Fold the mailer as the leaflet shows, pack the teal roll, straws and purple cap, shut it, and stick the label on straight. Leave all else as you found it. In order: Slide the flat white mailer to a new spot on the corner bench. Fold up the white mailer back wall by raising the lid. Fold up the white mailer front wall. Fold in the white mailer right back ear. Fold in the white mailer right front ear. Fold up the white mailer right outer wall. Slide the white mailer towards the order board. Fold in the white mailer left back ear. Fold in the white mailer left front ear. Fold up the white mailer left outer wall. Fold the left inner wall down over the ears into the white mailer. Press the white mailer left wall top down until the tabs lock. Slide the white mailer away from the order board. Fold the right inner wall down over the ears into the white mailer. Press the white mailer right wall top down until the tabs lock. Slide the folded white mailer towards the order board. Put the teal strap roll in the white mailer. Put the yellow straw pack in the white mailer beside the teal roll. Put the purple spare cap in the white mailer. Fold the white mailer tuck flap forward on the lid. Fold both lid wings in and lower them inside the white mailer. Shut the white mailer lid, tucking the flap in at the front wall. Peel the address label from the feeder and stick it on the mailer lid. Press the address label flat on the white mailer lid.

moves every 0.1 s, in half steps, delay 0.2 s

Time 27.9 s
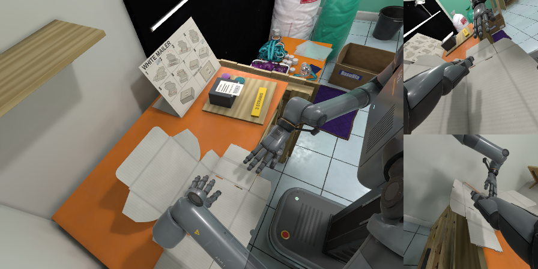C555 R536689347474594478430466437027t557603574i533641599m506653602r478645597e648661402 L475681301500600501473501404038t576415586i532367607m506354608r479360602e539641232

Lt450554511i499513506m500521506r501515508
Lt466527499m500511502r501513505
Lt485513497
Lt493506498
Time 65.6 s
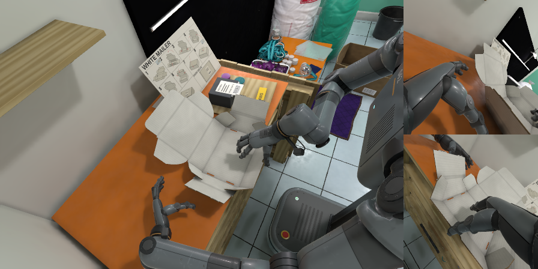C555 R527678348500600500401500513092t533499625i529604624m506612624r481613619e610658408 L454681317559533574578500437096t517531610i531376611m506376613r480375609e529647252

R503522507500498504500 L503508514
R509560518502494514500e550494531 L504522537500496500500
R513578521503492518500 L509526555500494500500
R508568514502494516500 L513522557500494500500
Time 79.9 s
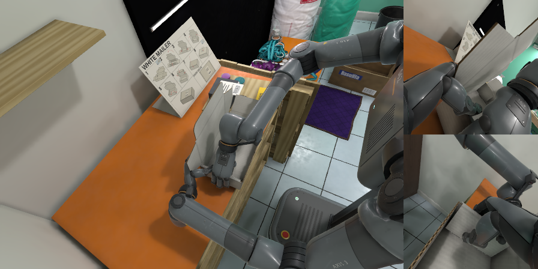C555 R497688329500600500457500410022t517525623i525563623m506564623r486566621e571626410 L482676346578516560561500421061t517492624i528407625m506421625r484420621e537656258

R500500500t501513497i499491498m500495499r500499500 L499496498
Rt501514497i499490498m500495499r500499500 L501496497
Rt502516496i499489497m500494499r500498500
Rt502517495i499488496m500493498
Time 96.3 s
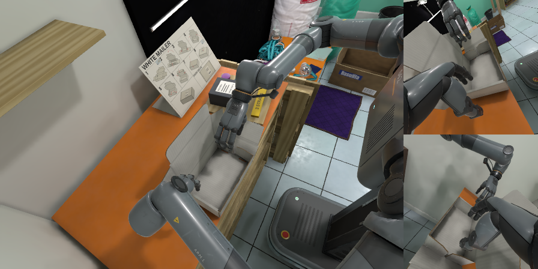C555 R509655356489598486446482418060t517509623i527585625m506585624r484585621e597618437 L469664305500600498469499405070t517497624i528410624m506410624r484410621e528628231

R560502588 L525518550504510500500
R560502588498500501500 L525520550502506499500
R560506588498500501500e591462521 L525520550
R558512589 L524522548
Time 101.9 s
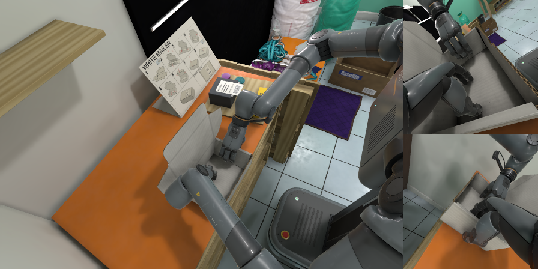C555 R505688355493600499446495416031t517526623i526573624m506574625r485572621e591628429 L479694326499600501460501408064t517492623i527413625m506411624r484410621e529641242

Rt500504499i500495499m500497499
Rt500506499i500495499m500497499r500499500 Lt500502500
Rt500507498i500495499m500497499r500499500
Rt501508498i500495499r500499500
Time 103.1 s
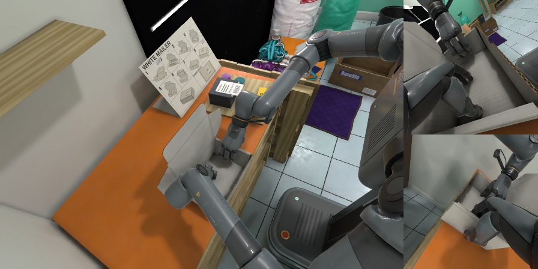C555 R505689356493600500445496416021t517530623i525568624m506568624r486568621e591628429 L479694326499600501461501408068t516495623i527411624m506411624r484410621e529641242

R501502502t503517495i499488497m500494498r500497499
R501502502504500498500
R500502504t503518494i499487496m500494498
Rt503519493i499486496m500493498
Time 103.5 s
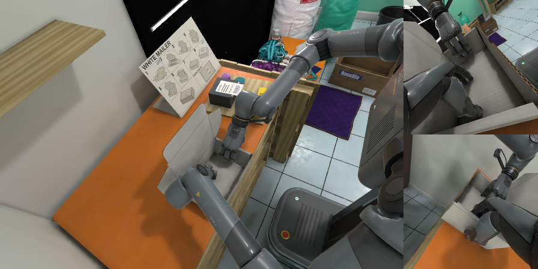C555 R506689356494600501445497416020t517531623i525568625m506568624r486567620e591628429 L479694326499600501461501408068t516495623i527411624m506411624r484410621e529641242

R502502506
R502502506501500497500t503521493i499485496
hold
R500502506t504522492i499483495m500491497 L501522493
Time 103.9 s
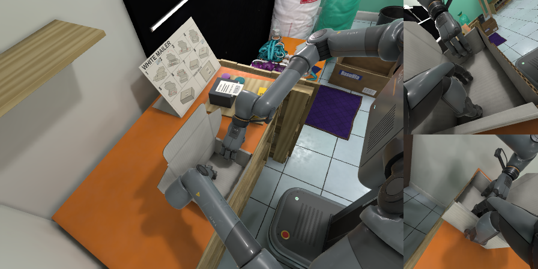C555 R506689356494600501446498416019t517532622i525568625m506568624r486567621e591628429 L479694326499600501461501408068t516495623i527410624m506410624r484410621e529641242

hold
R500502506504500498500t504523491i499482494r500497499
R501502508
Rt504524490i498481494m500490497r500496499
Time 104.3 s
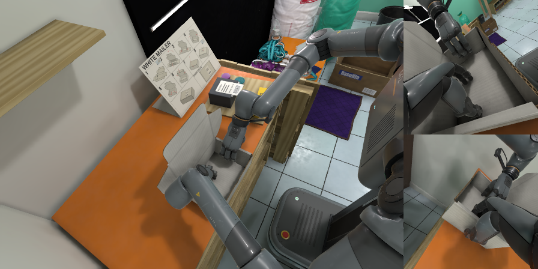C555 R506689356495600501446498416017t517533622i525567625m506568624r486567620e591628429 L479694326499600501460501408068t516495623i528410624m506410624r484410621e529641242

R500500506t504525489i498480494m500489497
hold
Rt504525489i498481494m500491497r500497500
Rt505525488i499483494m500493498
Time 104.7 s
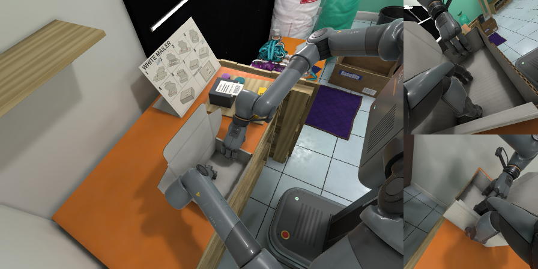C555 R507689357495600502446499416005t517539621i525560623m506561623r486564620e592627430 L479694326499600501460501408068t516495623i527410624m506410624r484410621e529641242

Rt505525488i499482493m500492498r500498500
R496500500t505527486i498481492m500491497r500498500
R498510501t505528485i498480491m500490496r500497500
R498518501t505530484i498479491m500490496
R499526503
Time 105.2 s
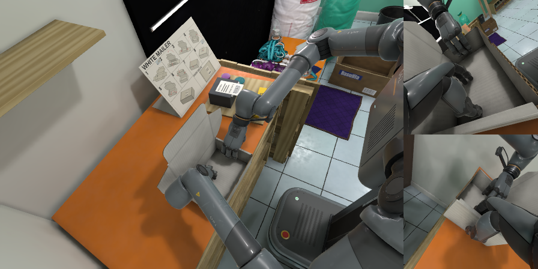C555 R507689357495600502446499416003t517540621i525559624m506560623r486561620e592628430 L479694326499600501460501408068t516495623i527410624m506411624r484410621e529641242

R500530504t506531483m500490496r500496499
R500530504
R499530503
hold
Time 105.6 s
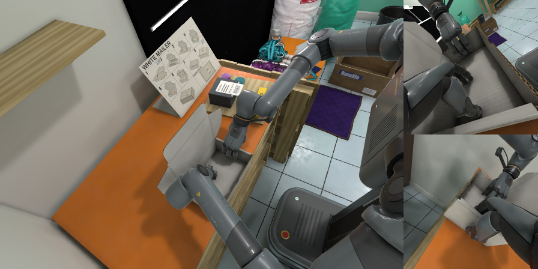C555 R507689357493600502446498416003t516540621i525559624m506560623r486560620e592628429 L479694326499600502461501408068t515495623i527411624m506411624r484410621e529641243

L500522494
R499524503t503520491i499487495m500494498r500498499 L500522496
R500512500499500498500t500503499i500498500m500499500r500499500
R499502498500500500500t500499500i500501500m500501500r500501500
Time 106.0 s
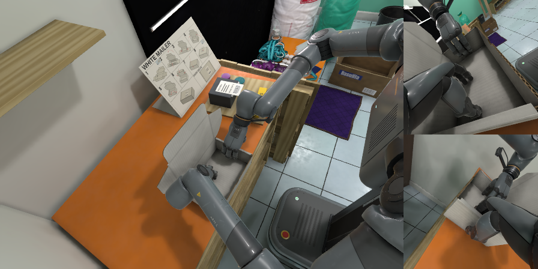C555 R507689357493600502446498416003t516540621i525559624m506560623r486560620e592628429 L479694326499600502461501408068t515495623i527411624m506411624r484410621e529641242

R499502498t500499500i500501500m500501500r500502500
Rt500499500i500502500m500502500r500503500
Rt500499500i500502500m500503500r500503500
Rt501499500i500502500r500501500
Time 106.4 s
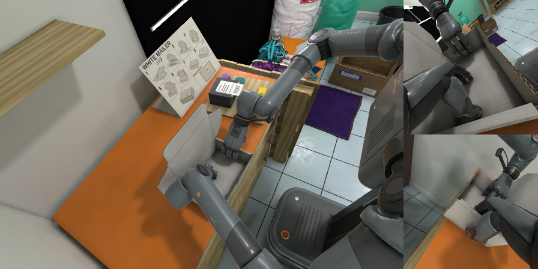C555 R507689357493600502446498416008t516537622i525561624m506562624r486562620e592628430 L479694326499600501460501408068t515495623i527411624m506411624r484410621e529641242

Rm500501500
Ri500500499m500499500
R494504500t500498500i500499500
R493504499t500495501i500501500m500500501r500501500
Rt500495502m500501501
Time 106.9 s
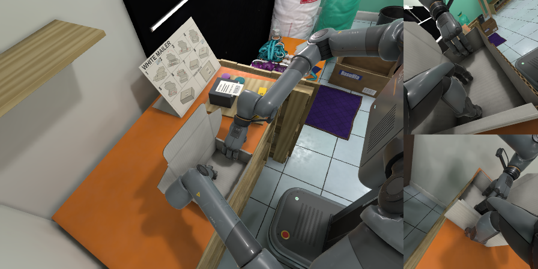C555 R507689357493600502446498416011t517535622i525563624m506563624r486563620e592628430 L479694326499600501460501408068t515495623i527411624m506411624r484410621e529641242

Rt500495501m500502500r500502501
Rt500497501i500501501m500501500
R496500502i500501501m500501500
R496474502 L500516494
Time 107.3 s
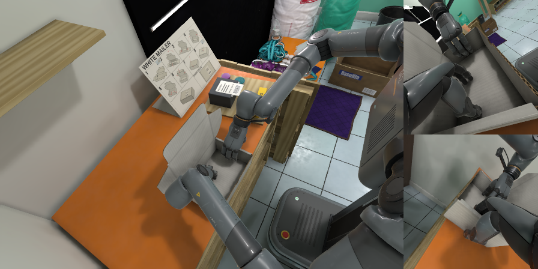C555 R507690357493600502446498416018t517530623i525564624m506564624r486565621e592628429 L479694326499600501460501408068t515495623i527411624m506411624r484410621e529641242

R496442500 L500506494
R497424499 L500498496
R500422500498500501500 L501486497
R504444505490500506500 L504466500
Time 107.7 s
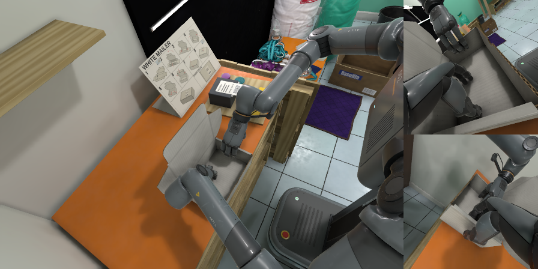C555 R506679357493600502446498416019t517529624i525565625m506565624r486565621e592624432 L479694325500600501460501408068t516495623i527410625m506410624r484410621e529641242

R508474514480500510500 L508450508t500501500
R509494518475498512500 L509444511
R509500516475498512500 L507444512
R505500511482500509500 L503462507
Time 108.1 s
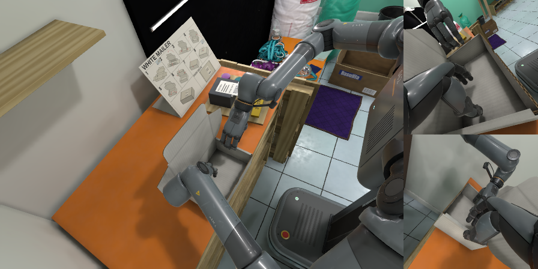C555 R507671359486599490447484417019t517529624i525565625m506565624r486565621e598623436 L480684326500600501460501408069t517496623i527411625m506410624r484410621e528639241

L501486502
hold
hold
hold
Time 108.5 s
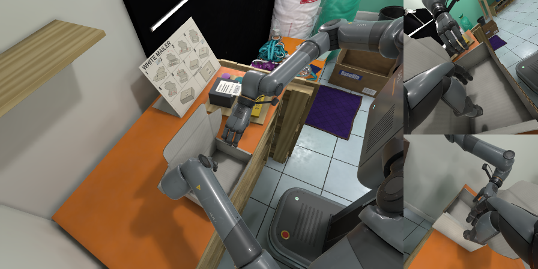C555 R508671360482597482448475418019t517529624i525565625m506565624r486565621e603624437 L481679327500600501460501408069t517496623i527411625m506410624r484410621e527638240

hold
R503500501
R504500500
hold
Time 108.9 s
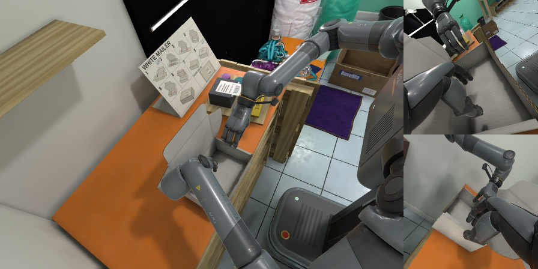C555 R508671360482597482448476418019t517529624i525565625m506565624r486565621e603624437 L481679327500600501460501408069t517496623i527411625m506410624r484410621e527638240

hold
R503514501 L498472496t500498500i500502500m500501500r500502500
R503528503 L495448487502502499500t500493500i499507500m500507500r501507500
R503528503 L489456463506508498500t500487500i499512500m500512500r501512500
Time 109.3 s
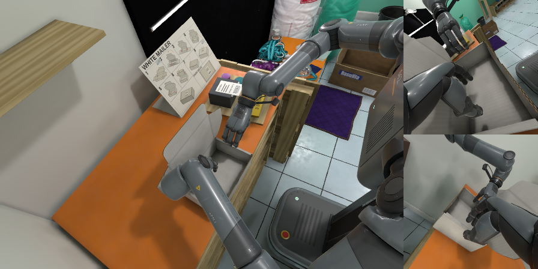C555 R508672360482597482448476418019t517529624i525565625m506565624r486565621e603625437 L481677327500600501460501408068t517496623i527411625m506411624r484410621e527637240

R503522501 L485480443507514495500t500488500i499512500m500512500r501512500
R503524501 L483494431508516494500t500489500i499511500m500512500r501512500
R503532503 L481500432508516494500t500496500i500505500m500505500r500505500
R504538505m500501501 L483516444508514494500t500498500i500504500m500504500r500504500
